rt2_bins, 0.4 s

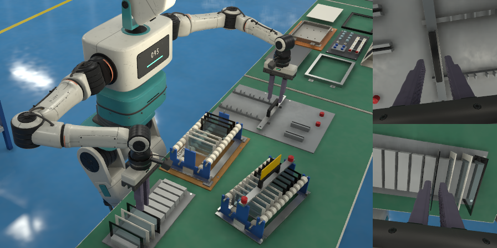R 364 -401 102, 0 0 -100, 0 -100 0, 15. L 487 415 89, 0 0 -100, -100 0 0, 37. Base. Camera 937 -1163 1116, -39 70 -60, 86 51 3

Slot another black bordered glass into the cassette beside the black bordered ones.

0 128 128 103 128 128 128 225 128 128 128 128 128 128 181 128 128 128
